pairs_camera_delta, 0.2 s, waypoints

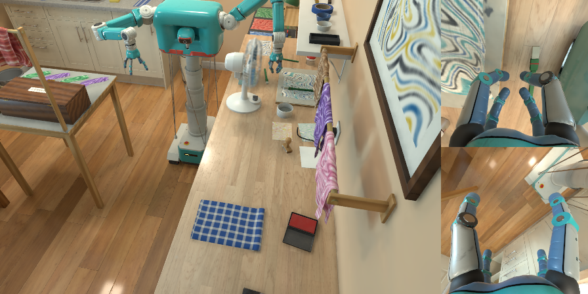R -529 -496 1963, 1 73 68, 98 14 -16, 126, tips 0 -73 123, 72 0 123, 0 72 123, -72 0 123. L 348 -490 2008, 1 73 68, -73 47 -50, 28, tips 0 21 123, 20 0 123, 0 -21 123, -20 0 123. Base. Camera 2011, -1 -73 -69

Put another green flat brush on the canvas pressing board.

R: position x=+0 y=+0 z=+0 index index_x=+0 index_y=+0 index_z=+0 middle middle_x=+0 middle_y=+0 middle_z=+0 ring ring_x=+0 ring_y=+0 ring_z=+0 | L: position x=-18 y=-6 z=+18 rotation rx=+0.1 ry=-0.4 rz=-0.5 grip=+1 thumb thumb_x=+0 thumb_y=+0 thumb_z=+0 index index_x=+0 index_y=+0 index_z=+0 middle middle_x=+0 middle_y=+0 middle_z=+0 ring ring_x=-1 ring_y=+0 ring_z=+0
